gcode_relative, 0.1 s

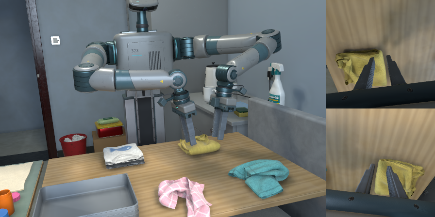R 569 88 71, -3 19 -98, -99 -16 0, 32. L 549 212 70, 2 -17 -99, 99 16 0, 32. Base. Camera 1679 -245 478, -95 20 -23, 21 98 -5

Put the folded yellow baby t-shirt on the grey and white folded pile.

T1 G91 G1 X-0.3 Y0.7 Z-4.8 A-0.1 B0.1 C0.3 S33.2
T2 G91 G1 X0.5 Y-0.9 Z-4.5
